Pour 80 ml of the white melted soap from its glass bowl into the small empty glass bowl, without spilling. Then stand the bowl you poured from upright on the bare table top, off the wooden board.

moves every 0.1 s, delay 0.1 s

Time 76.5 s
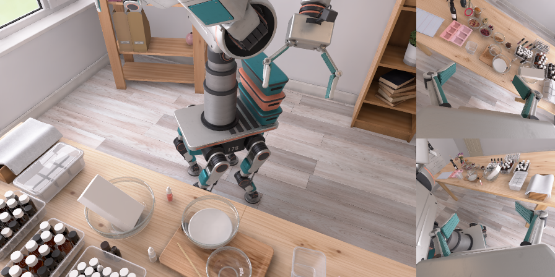C544 R411622553522552417402509480144e400653660 L549618408482575437402489515144e481544456

hold
L498500497
L494500493
L486501484500500499500
L477501473500500497500
L468501463500500496500
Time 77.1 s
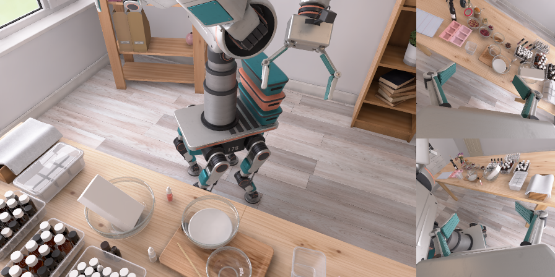C544 R411622554522552417402509480144e400653660 L546618404483576437402490515144e476548454

L461502455501500494500
L455505451501500493500
L452509450500500492492
L449514453500499491500
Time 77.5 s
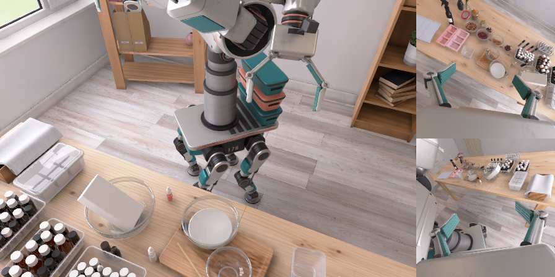C544 R411622553522552417402509480144e400653660 L532620389489578438401497514144e458568452

L447519456500499490478
L446526462501500490500
L446532468501500489483
L447539477501500490500
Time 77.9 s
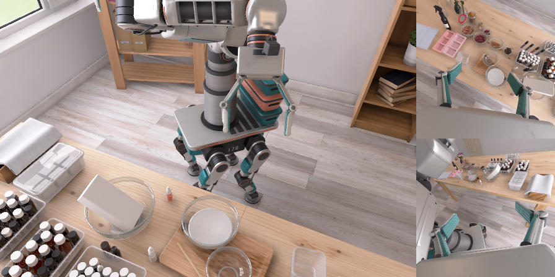C544 R411622553522552417402509480144e400653660 L515627376499579439401509513109e444596455

L448545485500500490500
L458539492500500492500e490584523
L475525496e500571507
L490511498e509557491
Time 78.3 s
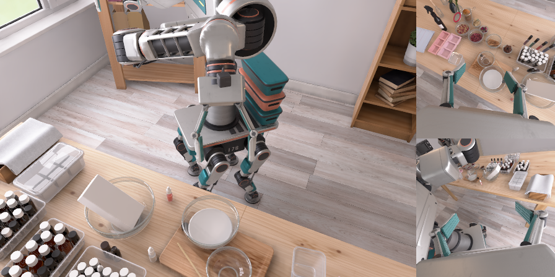C544 R411622553522552417402509480144e400653660 L502638372507579440402518513105e440624462

Le514547482
L500501500e518543478
Le520540478
L500500500e521538478
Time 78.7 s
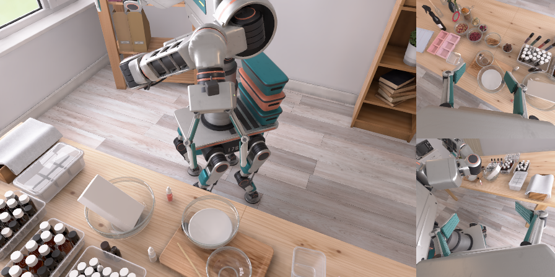C544 R411622554522552417402509480144e400653660 L500640372508579439403519513105e445639456

L496505500500501500482e522540484
L483520502500500497500e522553501
L473532503501500496500e523561514
L476529503501500496500e524553511
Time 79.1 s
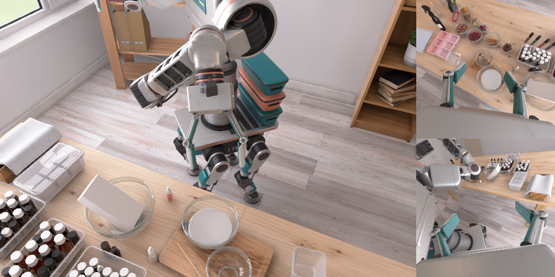C544 R411622554522552417402509480144e400653660 L496645372510579439403522513087e452655454

Le524537499
Le522524489
Le521518486
L493510502500501500483e525526493
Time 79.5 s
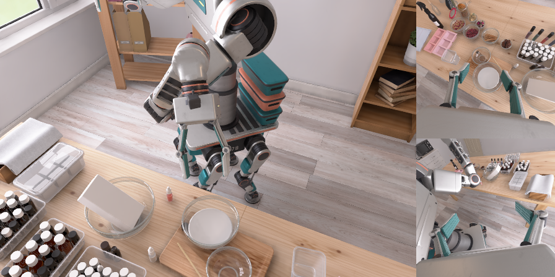C544 R411622553522552417402509480144e400653660 L493649373512579440404524512087e460666453

L480527505500501498500e527537511
L471544509501500497469e525544530
L464553513501500496500e524544540
L465551514501500497492e520537542
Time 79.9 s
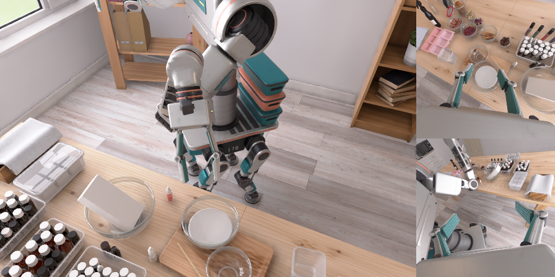C544 R411622553522552417402509480144e400653660 L485660375514579440404527513056e468679459

L470545513
L476536510500500499500e526527519
L483526508500500499500e527522507
L490517505e521515501
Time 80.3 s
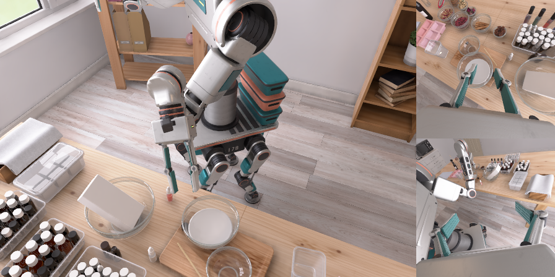C544 R411622553522552417402509480144e400653660 L477672378516579440405529512048e476689467

Le511507499
L498504501
hold
hold
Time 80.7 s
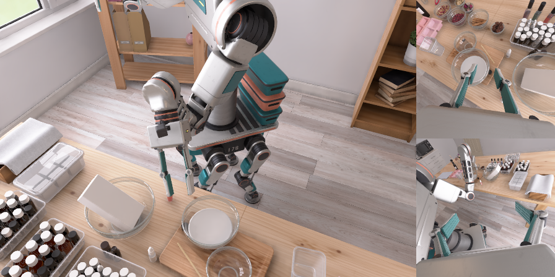C544 R411622554522552417402509480144e400653660 L476675379516579440405529512048e479691467

hold
L500506500
L500514498500500500497
L501530495e533517498
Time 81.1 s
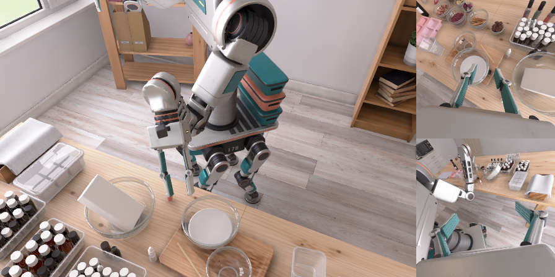C544 R411622554522552417402509480144e400653660 L475677379516579441405529512048e481692467

L502541490500501500495e542521499
L503547486e548520496
L504544482500501500497e548516492
L505536482e540511489
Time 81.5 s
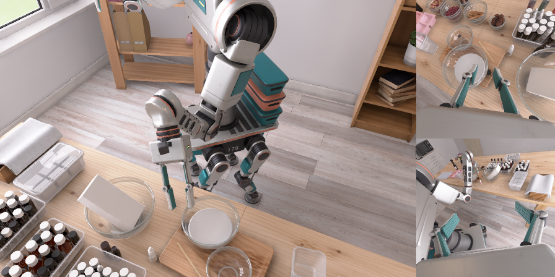C544 R411622554522552417402509480144e400653660 L476690375517579441405530513040e495698466

L505527484500500500496e530507490
L503518489
L502511492
hold
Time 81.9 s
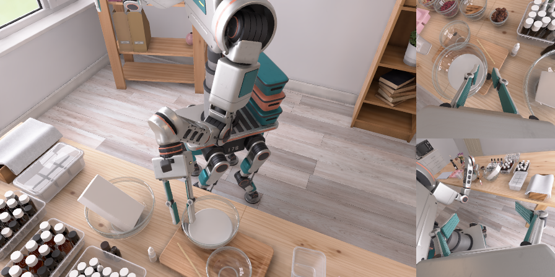C544 R411622553522552417402509480144e400654660 L477698371517579441405530513036e503700463

hold
hold
L500500500500501501464
hold
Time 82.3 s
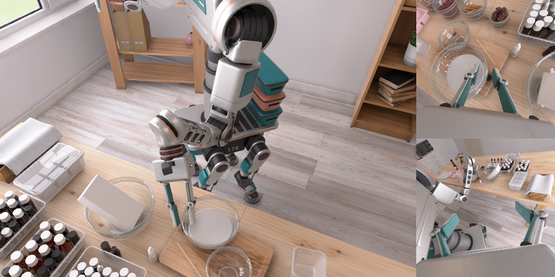C544 R411622553522552417402509480144e400654660 L478698370516579441405529513035e503700463

hold
L500500500500500500500
hold
hold
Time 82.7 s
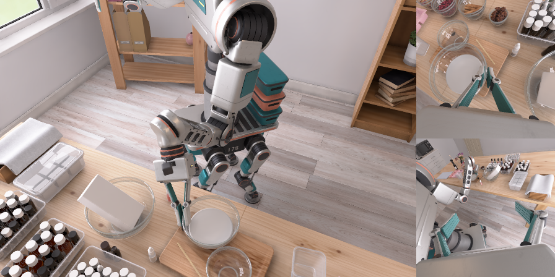C544 R411622553522552417402509480144e400654660 L478698370516579441405529514007e504700463

hold
hold
L500497500
L500493500
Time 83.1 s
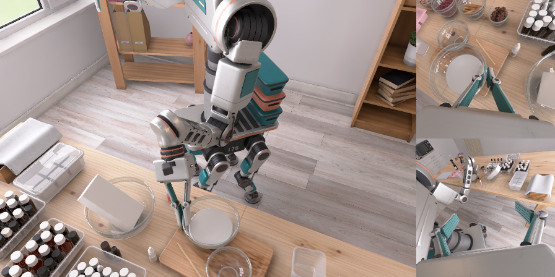C544 R411622553522552417402509480144e400654660 L478698370515579441405529514007e504700463

L500483500
L499473499
L497463491
L495457482500500500500
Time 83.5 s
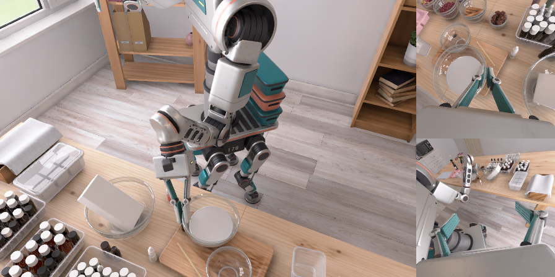C544 R411622553522552417402509480144e400653660 L477692369515579441405528513008e499698461

L494457472501500504500
L493463466501500509500
L493471463501500512500e490475462
L494478463501500513500
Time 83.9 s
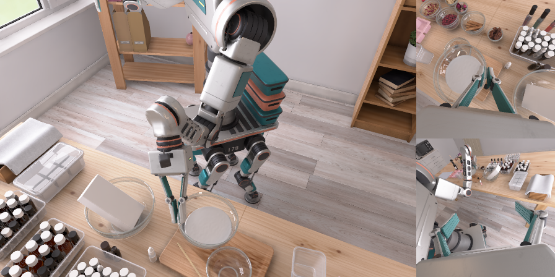C544 R411622553522552417402509480144e400654660 L475680359507581442403519514008e490689450

L495482464502500513500
L495485465502500513500
L495488468501500510500
L496491471501500507500
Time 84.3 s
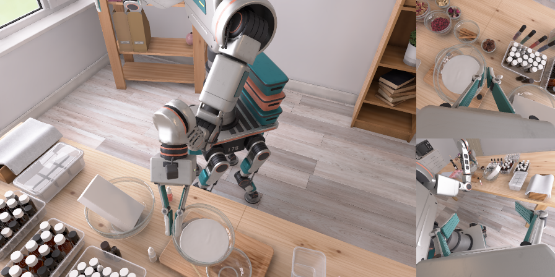C544 R411622553522552417402509480144e400654660 L473675347494583445401502514008e489682440

L496494478
L498495485
L498497493499500500500
hold
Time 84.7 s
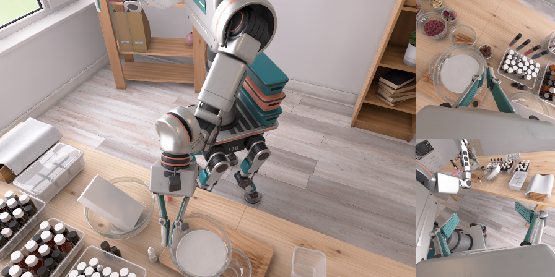C544 R411622553522552417402509480144e400653660 L472674341491583445401498515008e488679436

hold
L500498500
L500499500500499498500
hold
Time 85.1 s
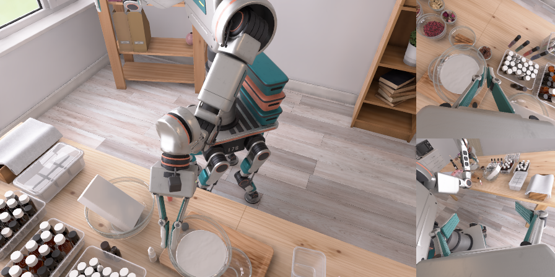C544 R411622553522552417402509480144e400653660 L472674341491583445401498514008e487679437

hold
hold
hold
hold
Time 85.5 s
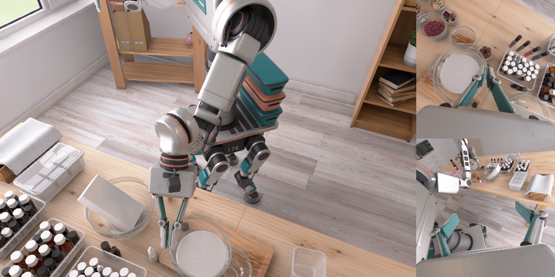C544 R411622553522552417402509480144e400653660 L472674341491583445401498514008e487678436

hold
hold
hold
hold
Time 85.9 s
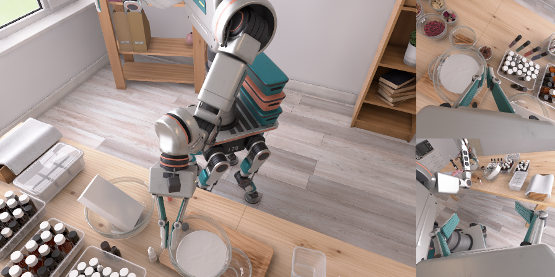C544 R411622553522552417402509480144e400653660 L472674341491583445401498514008e487678436

hold
L501496500500501500500
L502493500501501502500
L505490499503501506500
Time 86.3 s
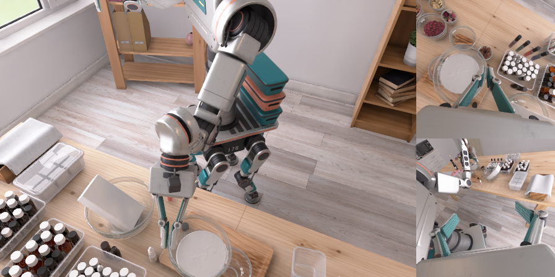C544 R411622553522552417402509480144e400653660 L472674341490583446401497514008e487678436

L507488498504500509500e505492487
L508487498504500512500e507491486
L508487498504500512500
L508488498503501511500
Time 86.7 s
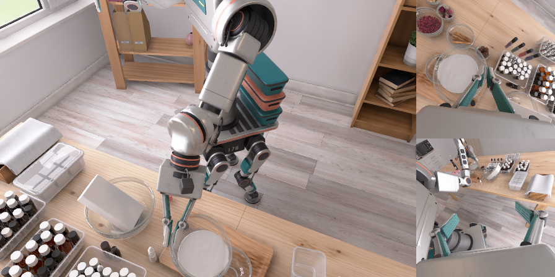C544 R411622553522552417402509480144e400653660 L475670340477583450403482514008e489676432

L508490499502500509500
L506493499501500507500
L504494500501500504500
L503496500501500502500
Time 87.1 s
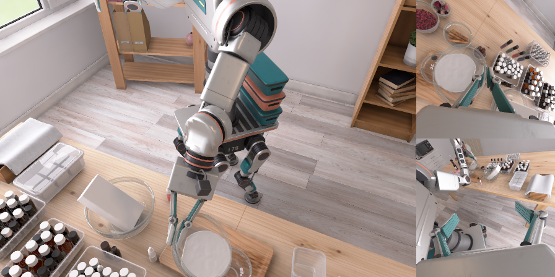C544 R411622553522552417402509480144e400653660 L477668339469582452405473514008e490674430

hold
L501498501500500501500
L501498501
hold
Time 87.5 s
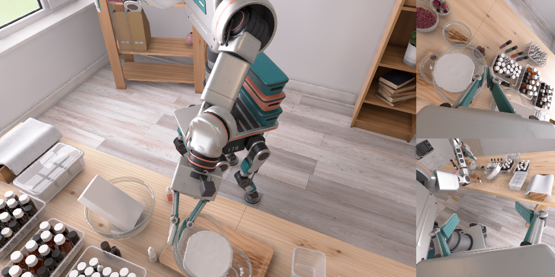C544 R411622553522552417402509480144e400653660 L477668339468582452405471514008e490674430

L501498500500500500500
L501498500
L501497500500500500500
L502497501500500500500
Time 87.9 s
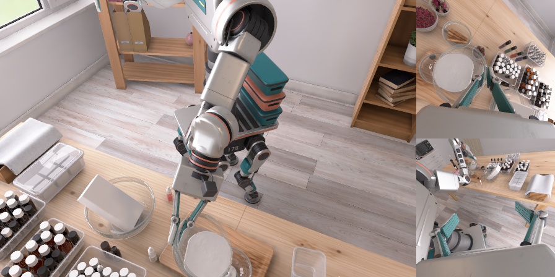C544 R411622553522552417402509480144e400653660 L477668339467581452406470514008e490674430

L502497501500500501500
hold
hold
L501498500500500500500
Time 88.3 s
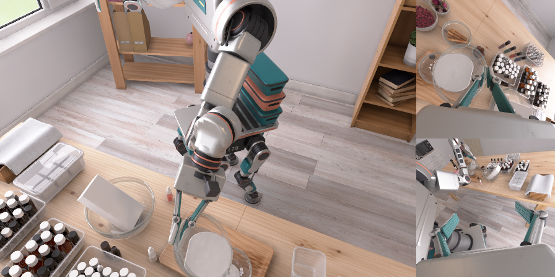C544 R411622553522552417402509480144e400653660 L478667339466581452406468514008e490674430

hold
L501497500500500500500
L501497501500500500500
L501497501500500501500
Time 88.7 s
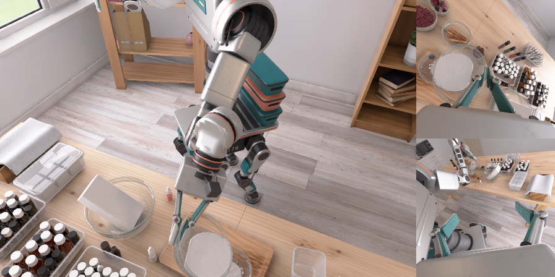C544 R411622553522552417402509480144e400653660 L478667339465581452406467514008e490674430

hold
L501498500
L501498500501500500500
hold
